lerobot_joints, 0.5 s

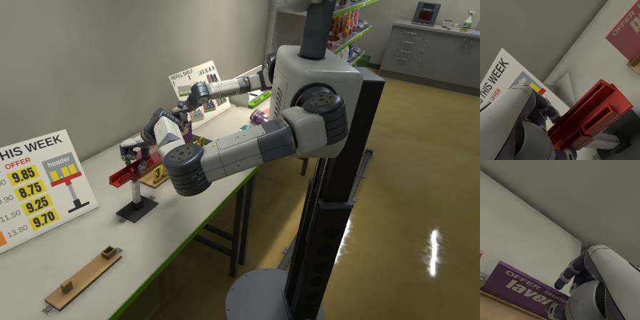R joints -20 63 3 112 24 -67 68, 434 -506 129, 1 -2 -100, 76 -65 2, 9, tips 15 30 125, 16 63 125, 6 44 74, -10 40 66, -21 39 59. L joints 70 9 -90 88 31 -69 48, 577 -83 183, 18 20 -96, -82 58 -3, 19, tips 15 -22 124, 15 -67 125, 7 -45 63, -10 -42 56, -22 -42 51. Torso joints 798. Base. Camera 382 920 831, -14 -84 -52, -99 12 8
{"right_j1.pos": -19.6, "right_j2.pos": 63.2, "right_j3.pos": 3.1, "right_j4.pos": 112.0, "right_j5.pos": 24.4, "right_j6.pos": -66.6, "right_j7.pos": 68.0, "right_grip.pos": 9, "right_thumb_x.pos": 15.0, "right_thumb_y.pos": 29.6, "right_thumb_z.pos": 124.5, "right_index_x.pos": 15.6, "right_index_y.pos": 63.3, "right_index_z.pos": 125.1, "right_middle_x.pos": 6.2, "right_middle_y.pos": 43.7, "right_middle_z.pos": 74.0, "right_ring_x.pos": -10.0, "right_ring_y.pos": 40.0, "right_ring_z.pos": 66.1, "right_little_x.pos": -21.1, "right_little_y.pos": 39.2, "right_little_z.pos": 59.4, "left_j1.pos": 69.6, "left_j2.pos": 9.4, "left_j3.pos": -89.9, "left_j4.pos": 87.9, "left_j5.pos": 31.1, "left_j6.pos": -69.1, "left_j7.pos": 47.7, "left_grip.pos": 20, "left_thumb_x.pos": 15.2, "left_thumb_y.pos": -21.8, "left_thumb_z.pos": 124.2, "left_index_x.pos": 15.3, "left_index_y.pos": -67.4, "left_index_z.pos": 125.4, "left_middle_x.pos": 6.8, "left_middle_y.pos": -45.1, "left_middle_z.pos": 62.6, "left_ring_x.pos": -10.0, "left_ring_y.pos": -42.0, "left_ring_z.pos": 56.2, "left_little_x.pos": -21.9, "left_little_y.pos": -42.1, "left_little_z.pos": 50.7, "t1.pos": 798.0, "forward.pos": 0.0, "left.pos": 0.0, "turn_left.pos": 0.0}

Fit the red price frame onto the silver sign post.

{"right_j1.pos": -19.7, "right_j2.pos": 63.2, "right_j3.pos": 3.1, "right_j4.pos": 112.0, "right_j5.pos": 24.4, "right_j6.pos": -66.6, "right_j7.pos": 68.1, "right_grip.pos": 9, "right_thumb_x.pos": 15.5, "right_thumb_y.pos": 30.2, "right_thumb_z.pos": 124.2, "right_index_x.pos": 15.4, "right_index_y.pos": 63.8, "right_index_z.pos": 125.2, "right_middle_x.pos": 6.1, "right_middle_y.pos": 43.9, "right_middle_z.pos": 74.0, "right_ring_x.pos": -10.1, "right_ring_y.pos": 39.9, "right_ring_z.pos": 66.3, "right_little_x.pos": -21.5, "right_little_y.pos": 39.0, "right_little_z.pos": 60.0, "left_j1.pos": 67.9, "left_j2.pos": 8.8, "left_j3.pos": -90.6, "left_j4.pos": 85.8, "left_j5.pos": 30.2, "left_j6.pos": -67.4, "left_j7.pos": 47.5, "left_grip.pos": 5, "left_thumb_x.pos": 16.1, "left_thumb_y.pos": -35.8, "left_thumb_z.pos": 120.5, "left_index_x.pos": 17.0, "left_index_y.pos": -53.6, "left_index_z.pos": 122.1, "left_middle_x.pos": 6.9, "left_middle_y.pos": -45.1, "left_middle_z.pos": 62.5, "left_ring_x.pos": -10.5, "left_ring_y.pos": -41.5, "left_ring_z.pos": 56.9, "left_little_x.pos": -21.5, "left_little_y.pos": -42.1, "left_little_z.pos": 50.5, "t1.pos": 798.0, "forward.pos": -0.2, "left.pos": -0.1, "turn_left.pos": 0.0}
